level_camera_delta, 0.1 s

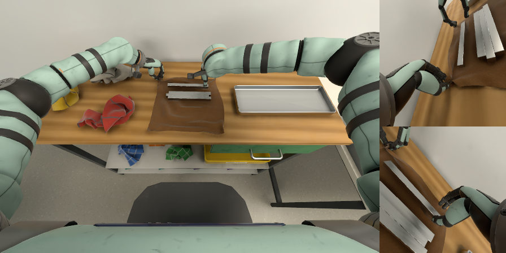R 62 466 464, 0 100 0, -5 0 100, 28, tips 13 19 104, 18 59 105, 3 59 105. L -142 486 504, 2 100 2, -78 3 -63, 0, tips 13 -37 102, 19 -47 105, 4 -45 103. Base. Head 0 55. Camera 1354, 0 88 47, 100 0 0

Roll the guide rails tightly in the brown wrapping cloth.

R494501495500501500503t500498500i500502500m500503500 L500500500t502492497i498509497m500500500 B500500500 E499500
